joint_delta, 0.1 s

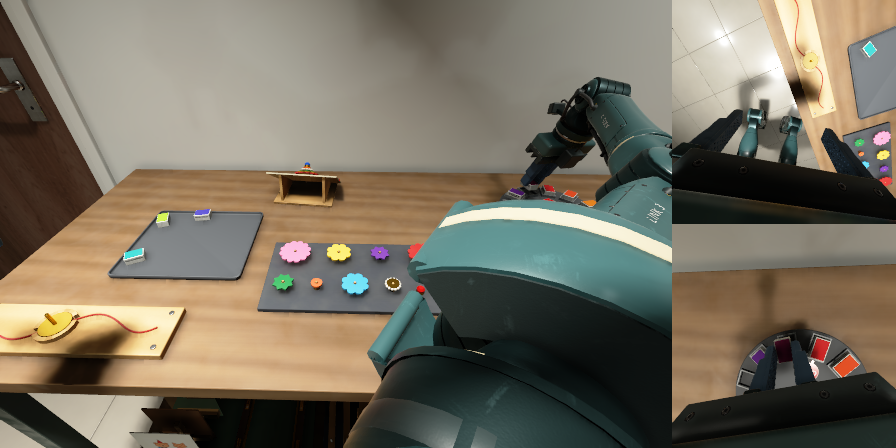R joints 100 111 -83 39 -95 82 -30, 80 -858 51, 24 -20 -95, -68 -74 -1, 21. L joints 122 10 -98 74 -59 96 -116, 462 4 225, 0 0 -100, 0 -100 0, 110. Torso joints 255. Base. Head -54 37. Camera 81 -70 397, 47 -65 -60, -81 -59 0

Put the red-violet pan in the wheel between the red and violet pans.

R500494498483501496489496 B500500500
